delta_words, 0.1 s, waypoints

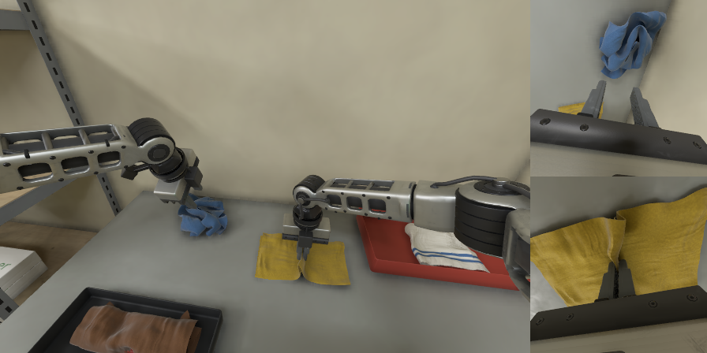R 100 499 408, 0 100 0, 99 0 -16, 4. L -175 332 450, 8 88 46, 14 -47 87, 39. Base. Head -6 32. Camera 513, 0 52 85, 100 0 0

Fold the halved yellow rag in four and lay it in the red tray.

R up 28 tipaway 0 close 1 L right 0 tipaway 1 B500500500 E502503
